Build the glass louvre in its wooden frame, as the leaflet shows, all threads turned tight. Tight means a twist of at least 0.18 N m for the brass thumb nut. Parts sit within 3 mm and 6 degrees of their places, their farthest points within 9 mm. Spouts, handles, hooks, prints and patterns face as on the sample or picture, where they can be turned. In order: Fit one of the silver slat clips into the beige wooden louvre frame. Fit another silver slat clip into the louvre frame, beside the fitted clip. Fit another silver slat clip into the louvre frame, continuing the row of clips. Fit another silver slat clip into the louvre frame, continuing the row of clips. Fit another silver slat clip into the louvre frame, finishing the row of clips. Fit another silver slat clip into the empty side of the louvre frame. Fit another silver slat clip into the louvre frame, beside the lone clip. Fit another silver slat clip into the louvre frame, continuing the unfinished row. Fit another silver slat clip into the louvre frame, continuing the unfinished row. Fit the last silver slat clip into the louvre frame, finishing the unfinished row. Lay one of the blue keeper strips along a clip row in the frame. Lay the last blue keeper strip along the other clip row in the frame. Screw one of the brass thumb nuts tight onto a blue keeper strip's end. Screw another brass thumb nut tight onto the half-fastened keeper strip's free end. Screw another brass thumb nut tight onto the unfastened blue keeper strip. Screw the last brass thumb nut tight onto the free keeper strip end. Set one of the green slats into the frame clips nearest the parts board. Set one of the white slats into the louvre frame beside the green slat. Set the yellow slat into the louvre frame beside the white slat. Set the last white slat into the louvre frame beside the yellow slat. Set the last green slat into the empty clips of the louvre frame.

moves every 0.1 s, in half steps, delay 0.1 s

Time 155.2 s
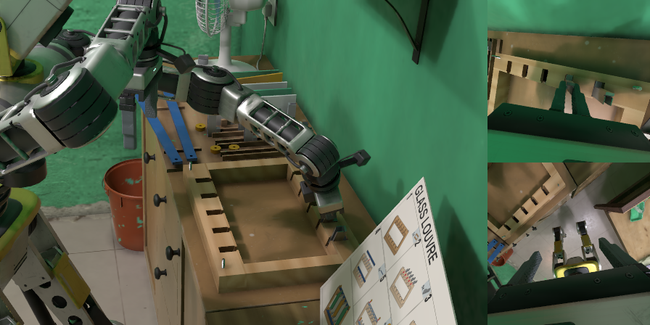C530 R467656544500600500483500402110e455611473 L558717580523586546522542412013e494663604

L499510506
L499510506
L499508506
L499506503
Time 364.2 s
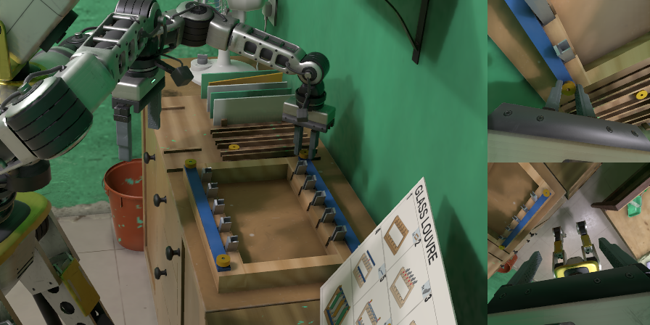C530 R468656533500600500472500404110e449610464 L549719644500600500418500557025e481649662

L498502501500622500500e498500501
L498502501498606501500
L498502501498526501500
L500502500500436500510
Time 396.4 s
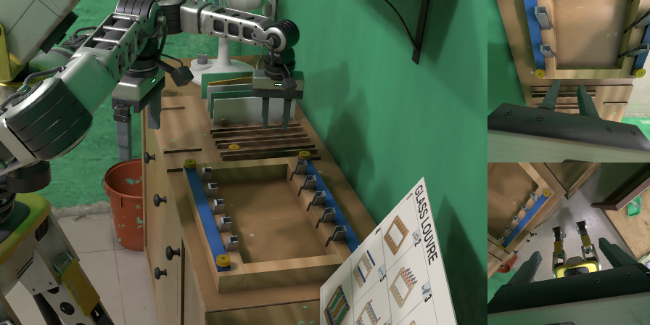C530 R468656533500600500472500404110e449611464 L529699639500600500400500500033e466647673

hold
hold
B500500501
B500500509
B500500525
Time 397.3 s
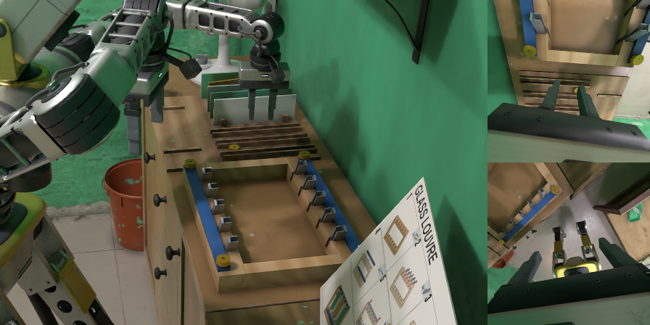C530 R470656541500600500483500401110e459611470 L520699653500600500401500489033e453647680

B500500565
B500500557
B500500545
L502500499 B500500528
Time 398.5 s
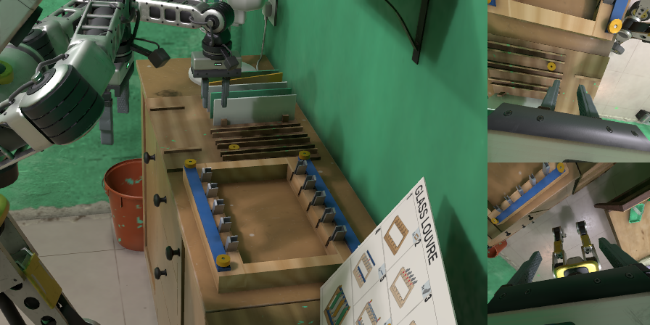C530 R452656545500600500490500400110e446611474 L494699660500600500402500482033e426647683

B479500472
L501502502 B495500488
R504500502 L501502504 B514500489
B531500477
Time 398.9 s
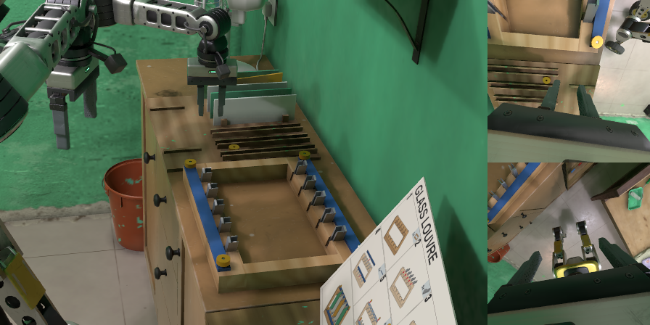C530 R440656540501600500481500402110e428611470 L493699651500600500400500491033e427647680

R506502498 L505502497 B545499463
B552498455
B553497454
L500500500 B547498459
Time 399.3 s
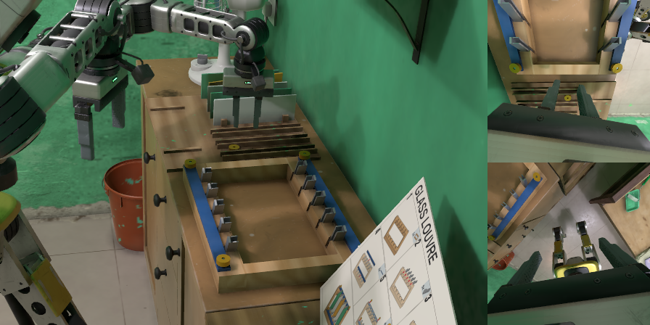C530 R455656531500600500472500404110e435611462 L518699635500600500400500501033e455647670

B535499469
B519499483
L496498505
L495498503
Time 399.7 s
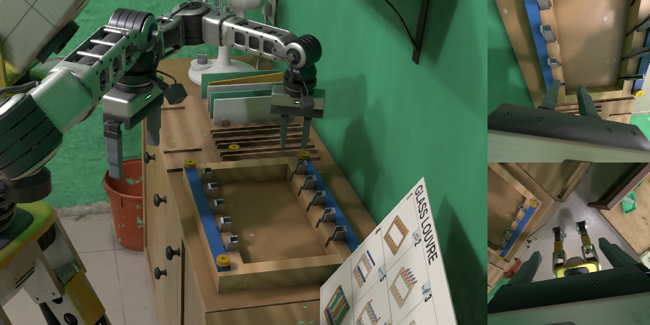C530 R468656519500600500463500407110e441611453 L540700617499600500401499510033e480647658

hold
hold
hold
hold
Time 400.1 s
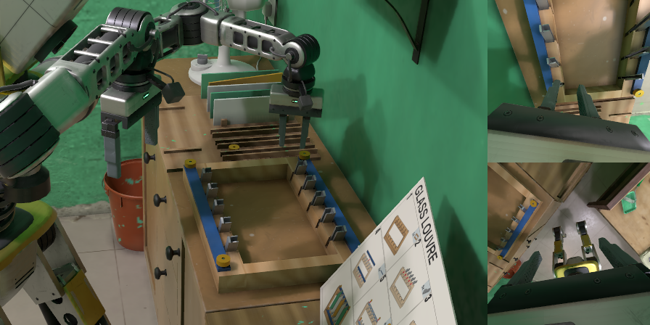C530 R467656519500600500463500407110e441611453 L539699618500600500400500510033e479647659

L498500501
L493506512500498500500
L483512526500494500500
L469522547500488500500
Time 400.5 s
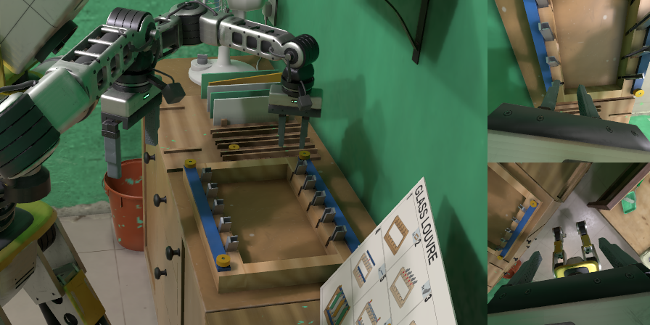C530 R467656519500600500463500407110e441611453 L538700620500600500400500509033e479648659

L457530565500482500500
L449536578500480500500
L446538582500478500503
L446538582500478500500
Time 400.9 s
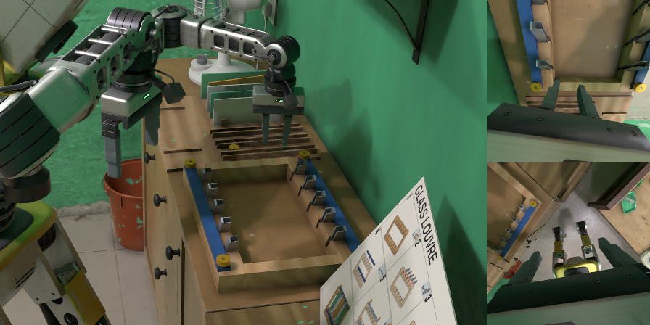C530 R467656519500600500463500407110e441611453 L529707634500600500400500496033e467653666

L446538582500478500500
L446538582500480500500e423530515
L446538582500480500500
L449536578500480500500
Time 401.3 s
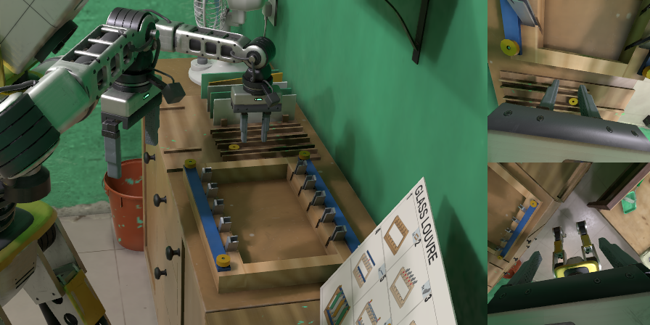C530 R467656519500600500463500407110e441611453 L517715651500600500402500480036e450659671

L451534571501482502500
L465524552501486502500
L477516534500490500500e473510499
L491508518
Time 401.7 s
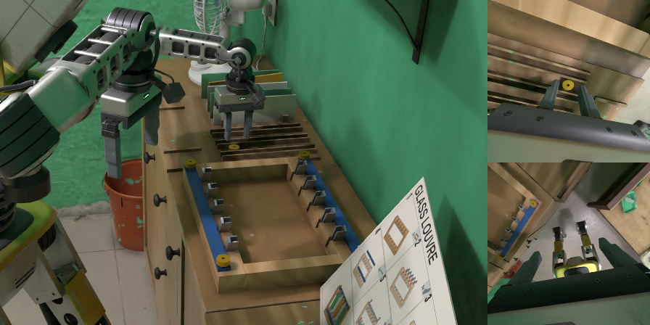C530 R467656519500600500463500407110e441611453 L508721664500600500405500469036e437661672

L494504509500498500500
hold
hold
L500500500
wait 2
L501516502
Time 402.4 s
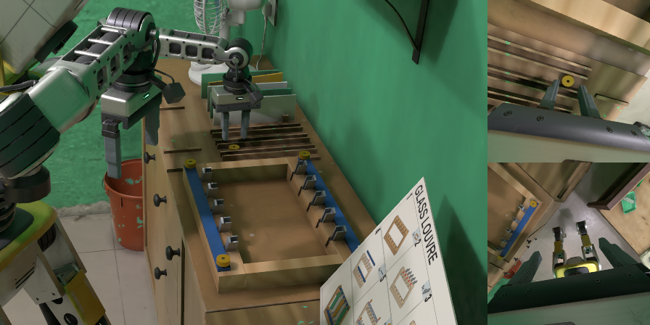C530 R467656519500600500463500407110e441611453 L507722666500600500406500467036e435663672

L502530503
L501538502
L500534500
L500524500
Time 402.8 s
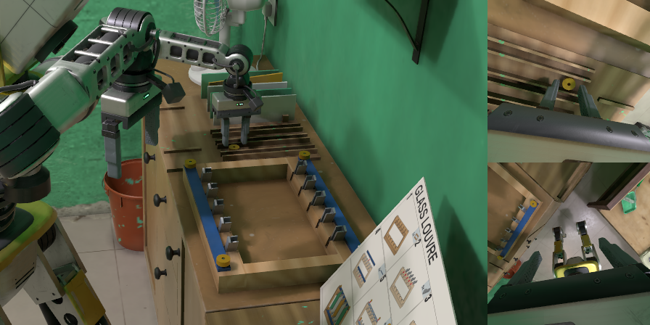C530 R467656519500600500463500407110e441611453 L507727667500600500406500467036e436662672

L500512500500500500463
L500506500
hold
hold
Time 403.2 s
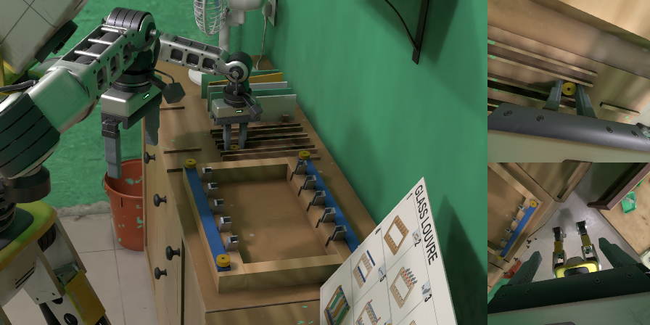C530 R467656519500600500463500407110e441611453 L507730667500600500406500467025e437662672

L500498500e494508499
L500484500
L502466496500496500500
L511442481500484500500
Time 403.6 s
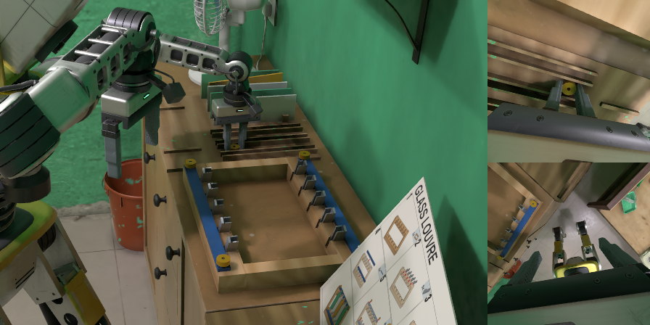C530 R467656519500600500463500407110e441611453 L507729667500600500406500467025e436663672

L524428460500470500500
L539446433501450502500e548494499
L552472412501434502500
L557488402500426500500
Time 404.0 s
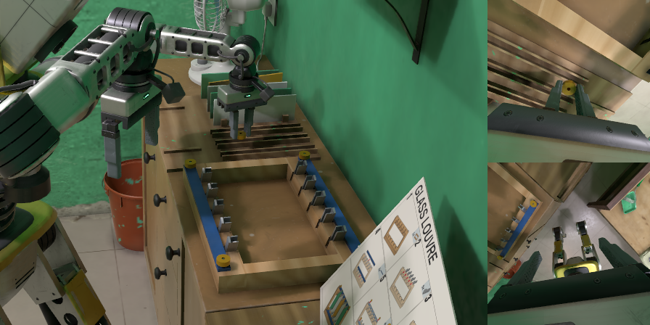C530 R467656519500600500463500407110e441611453 L512717658500600500415500447025e441661672

L557490402500424500500
L555492403500424500500
L557492402501422497500
L557490402501422497500
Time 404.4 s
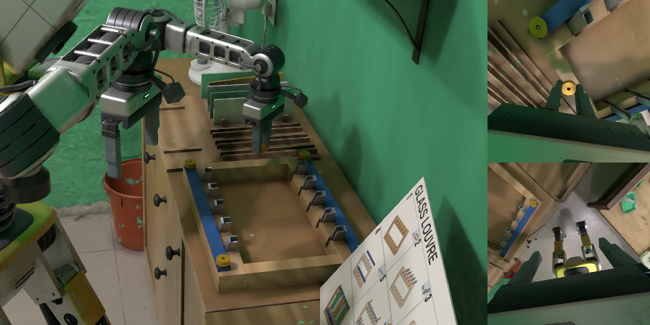C530 R467656519500600500463500407110e441611453 L524715638499600500454500411025e460656669

L555490403500424500500
L557490402500424500500e587468447
L557490402499424498500e584466439
L558490403499424498500e578470433
